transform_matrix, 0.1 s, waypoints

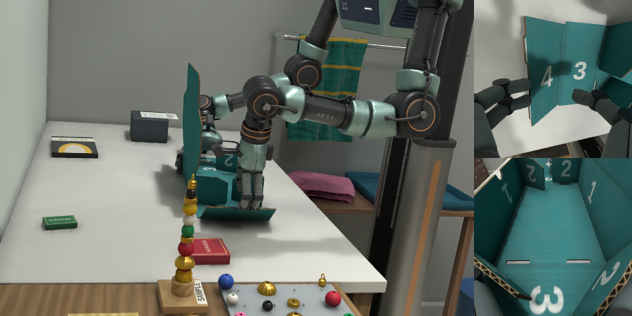R 433 -78 819, 1 87 -49, 100 -1 1, 126, tips 0 -96 131, 12 87 137, -12 81 141. L 431 256 857, -1 -23 -97, -4 -97 23, 49, tips 0 32 129, 12 -34 131, -12 -34 131. Base. Camera 759 1385 1270, -25 -93 -27, -97 23 11
right matrix: -0.004 1.000 0.015 0.433 0.488 -0.011 0.873 -0.078 0.873 0.011 -0.488 0.819; gripper: 0.126; thumb: 0.000 -0.096 0.131; index: 0.012 0.087 0.137; middle: -0.012 0.081 0.141
left matrix: 0.999 -0.044 -0.006 0.431 -0.045 -0.973 -0.226 0.256 0.004 0.226 -0.974 0.857; gripper: 0.049; thumb: 0.000 0.032 0.129; index: 0.012 -0.034 0.131; middle: -0.012 -0.034 0.131
base: 0.000 0.000 0.000

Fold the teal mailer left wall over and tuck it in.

right matrix: -0.002 1.000 0.027 0.433 0.487 -0.022 0.873 -0.076 0.873 0.015 -0.487 0.817; thumb: 0.000 -0.090 0.135; index: 0.012 0.084 0.139; middle: -0.012 0.076 0.143
left matrix: 0.999 -0.045 -0.012 0.432 -0.046 -0.968 -0.245 0.268 -0.001 0.246 -0.969 0.856; gripper: 0.041; index: 0.012 -0.025 0.129; middle: -0.012 -0.026 0.129
base: 0.000 -0.001 0.000
